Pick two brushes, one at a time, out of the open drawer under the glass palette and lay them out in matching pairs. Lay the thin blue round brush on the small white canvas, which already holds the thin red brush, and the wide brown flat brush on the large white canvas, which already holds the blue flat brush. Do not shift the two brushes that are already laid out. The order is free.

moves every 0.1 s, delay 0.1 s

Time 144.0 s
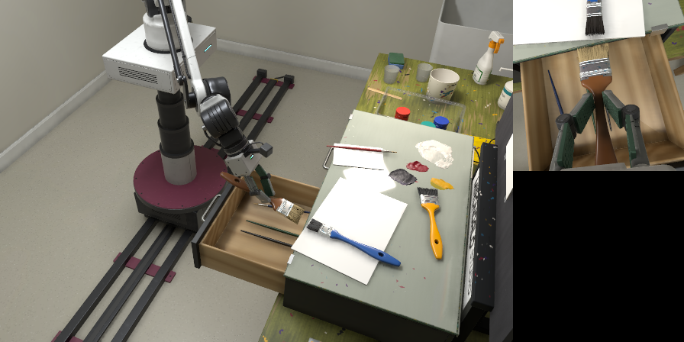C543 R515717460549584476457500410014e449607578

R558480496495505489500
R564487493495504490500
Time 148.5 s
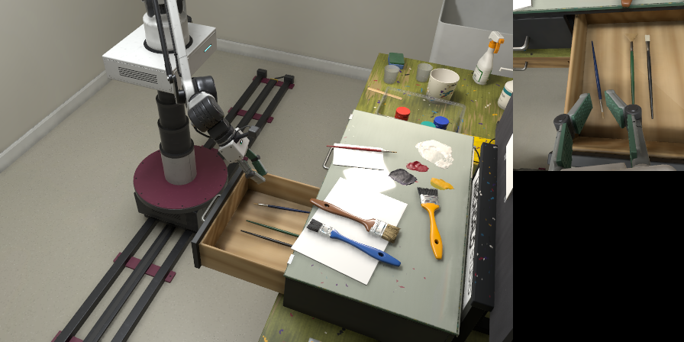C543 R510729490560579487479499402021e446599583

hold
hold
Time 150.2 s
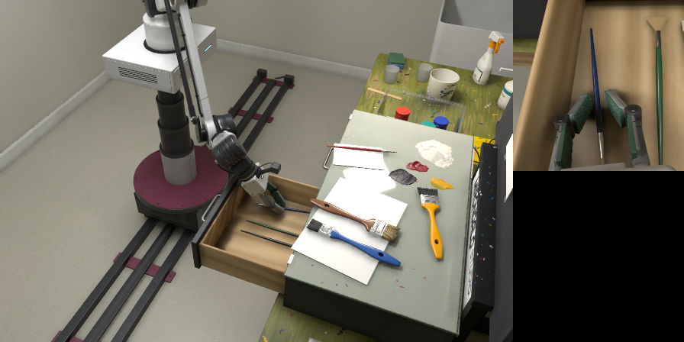C543 R525758487561579490484500401021e457624571

R500502500500500500490
R500502500500500501490
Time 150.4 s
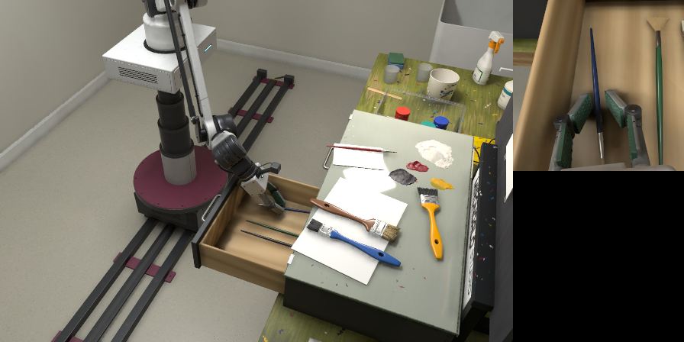C543 R525758487561579490484500401015e457624571

R500502500500500501488
hold
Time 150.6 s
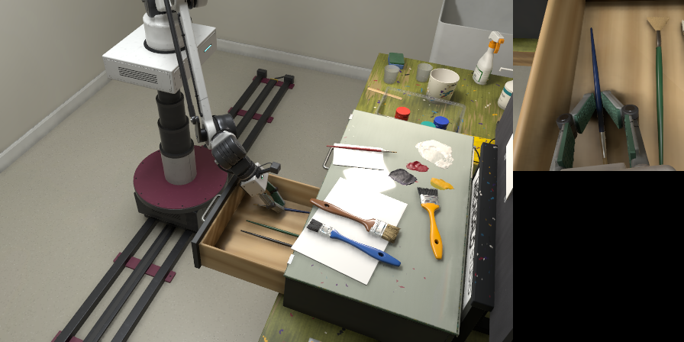C543 R525758487561579490484500401010e457624571

hold
hold
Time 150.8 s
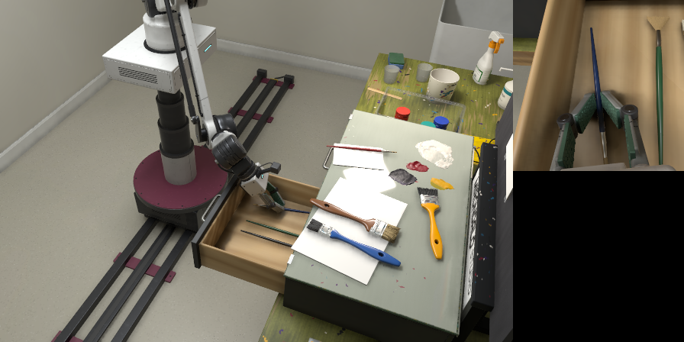C543 R525758487560579490484500401009e457624571

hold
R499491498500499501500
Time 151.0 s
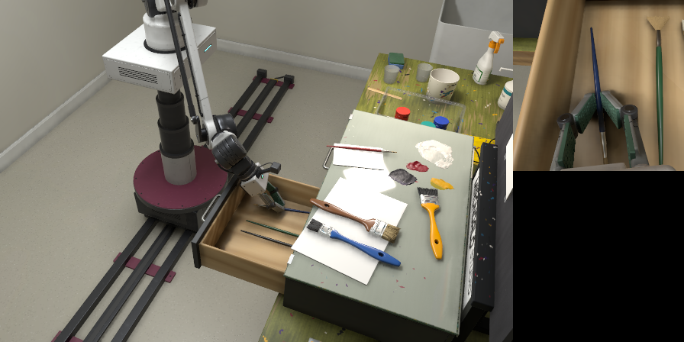C543 R525758487560579490484500401009e457624571

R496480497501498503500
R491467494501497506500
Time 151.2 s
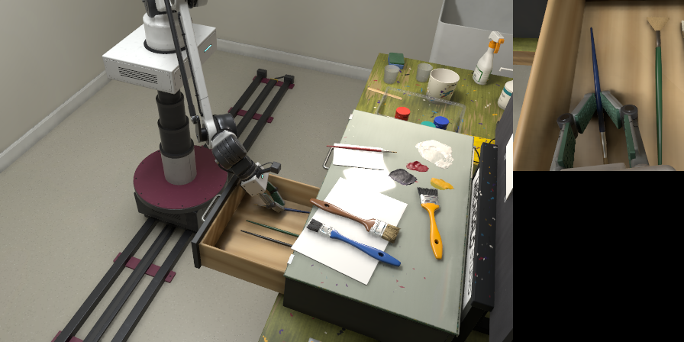C543 R525756487560580491485500401009e457622572

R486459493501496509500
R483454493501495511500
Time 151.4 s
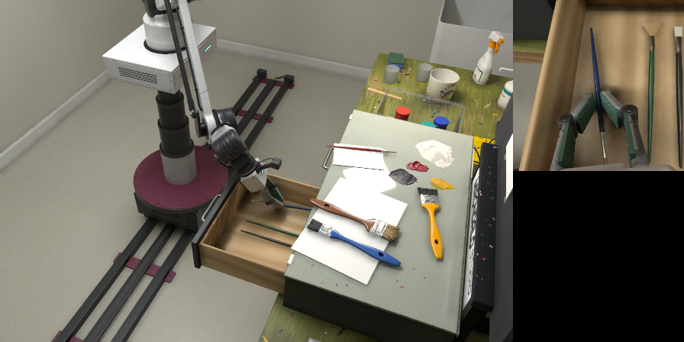C543 R523749486556583493487500401010e456618574

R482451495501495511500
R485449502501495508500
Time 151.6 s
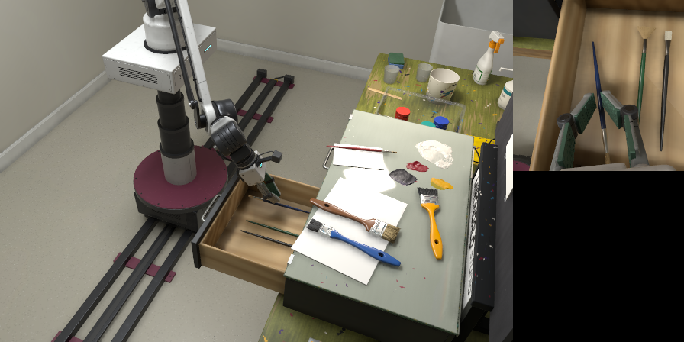C543 R520741485551586495490500400006e454612577

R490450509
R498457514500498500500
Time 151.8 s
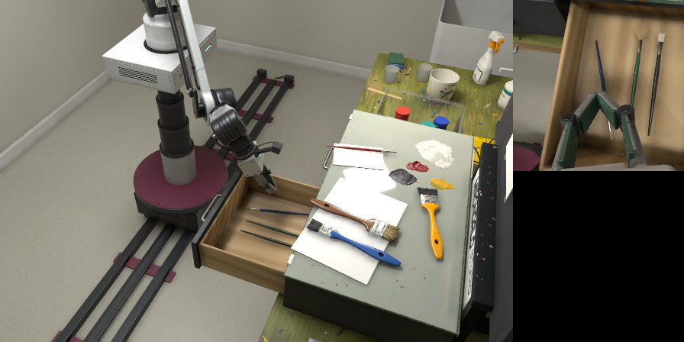C543 R518732486548588497493500400000e453606580

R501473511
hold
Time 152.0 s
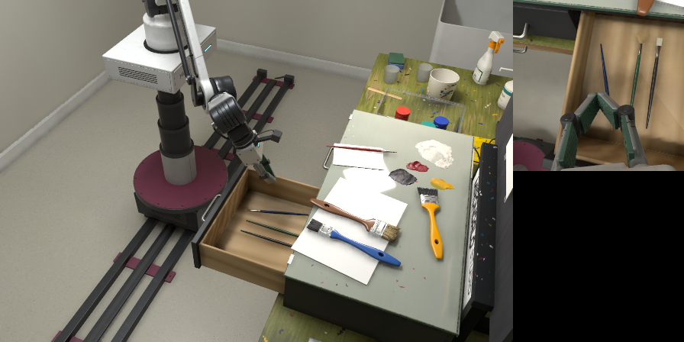C543 R518726488548588497494500400000e452601584

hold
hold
